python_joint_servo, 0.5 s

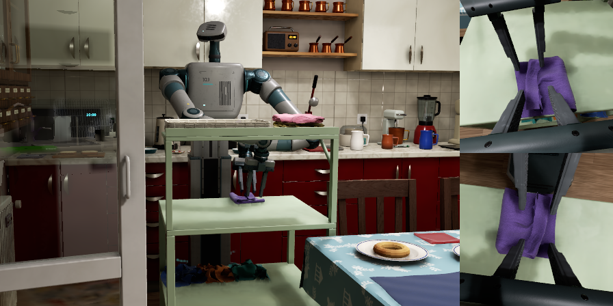R joints 64 -5 -91 62 -107 89 -111, 554 99 840, -17 -12 -98, 0 99 -12, 50. L joints 43 33 -100 127 -6 -89 103, 467 91 842, 67 -9 -74, 0 -99 12, 50. Torso joints 840. Base. Camera 2793 -467 1301, -97 20 -12, 20 98 1
right.servo_j([1.116, -0.089, -1.583, 1.084, -1.873, 1.558, -1.930])
right.gripper.move(0.050)
left.servo_j([0.753, 0.579, -1.751, 2.214, -0.096, -1.553, 1.791])
left.gripper.move(0.050)
torso.move(0.840)
base.move(0.000, 0.000, 0.000)

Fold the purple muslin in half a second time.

right.servo_j([1.114, -0.083, -1.579, 1.094, -1.872, 1.552, -1.926])
left.servo_j([0.755, 0.574, -1.752, 2.213, -0.093, -1.565, 1.784])
